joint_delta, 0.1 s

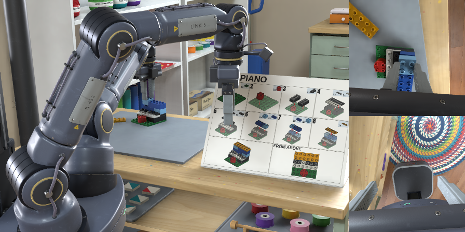R joints -36 39 5 65 -18 91 43, 440 41 257, 0 0 -100, 0 -100 0, 110. L joints 75 48 -40 26 30 91 51, 100 819 98, 0 0 -100, 60 80 0, 24. Torso joints 429. Base. Camera 494 -1295 642, -13 95 -28, 99 13 -3

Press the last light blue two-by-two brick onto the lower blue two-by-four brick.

L496499499511498491498476 B500500500
